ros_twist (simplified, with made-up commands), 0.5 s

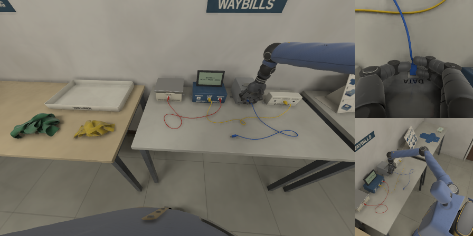R 938 -332 40, 2 2 -100, -13 99 2, 7, tips 0 -18 158, 15 7 160, -15 16 159. Base. Camera 131 11 638, 66 16 -73, 22 -97 0

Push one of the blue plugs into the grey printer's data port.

twist: {linear: {x: -0.020, y: -0.004, z: -0.009}, angular: {x: -0.02, y: -0.18, z: 0.09}}
gripper: {position: 0.024}
thumb: {thumb_x: 0.000, thumb_y: -0.044, thumb_z: 0.021}
index: {index_x: 0.000, index_y: 0.054, index_z: 0.017}
middle: {middle_x: 0.000, middle_y: 0.040, middle_z: 0.015}
cmd_vel: {linear: {x: 0.001, y: 0.000}, angular: {z: 0.003}}
